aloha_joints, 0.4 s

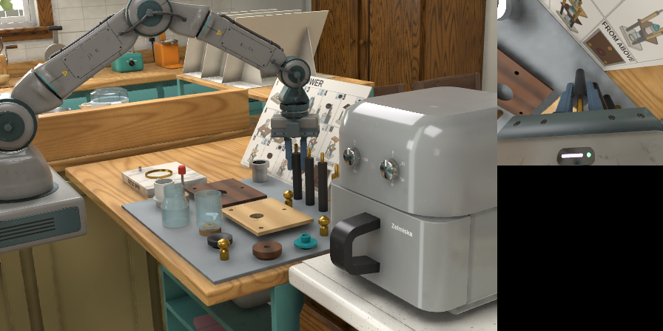R joints 13 51 -8 70 7 59 -72, 670 -194 985, 0 -1 -100, 77 -64 1, 21. Torso joints 597. Base. Camera -154 -1482 1422, 46 85 -27, 87 -48 -5
[0.230, 0.895, -0.137, 1.224, 0.118, 1.023, -1.253, 0.19, 0.597, 0.000, 0.000, 0.000]

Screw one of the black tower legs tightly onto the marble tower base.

[0.218, 0.831, -0.158, 1.189, 0.122, 1.124, -1.254, 0.00, 0.598, 0.000, 0.000, 0.000]
